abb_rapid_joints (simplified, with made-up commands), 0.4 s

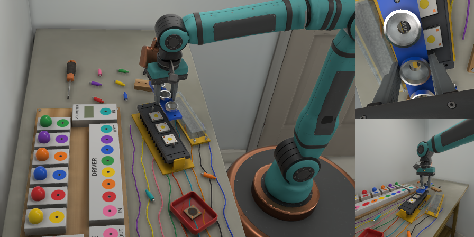R joints -1 -7 108 0 79 77, 579 11 108, -1 -1 -100, 97 25 -1, 40. Camera 772 1084 971, -17 -74 -65, -99 13 10
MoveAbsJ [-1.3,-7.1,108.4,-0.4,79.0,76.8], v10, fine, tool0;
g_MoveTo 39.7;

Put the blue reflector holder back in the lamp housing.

MoveAbsJ [-9.3,-5.3,108.0,-0.1,77.2,85.2], v200, fine, tool0;
g_MoveTo 0.0;
